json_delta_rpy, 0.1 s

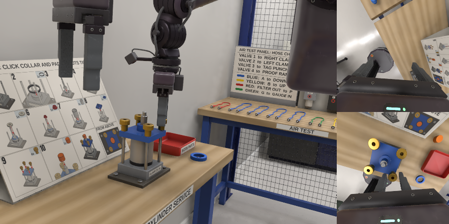R 449 -98 145, 0 0 -100, 42 -91 0, 33. L 392 273 286, 0 0 -100, 86 -50 0, 110. Base. Camera 26 678 358, 45 -87 -21, -88 -48 8

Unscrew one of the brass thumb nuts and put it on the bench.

{"right": {"position": {"x": 0.2, "y": 0.0, "z": -0.4}, "rotation": {"roll": 0.0, "pitch": -0.1, "yaw": -1.0}}}
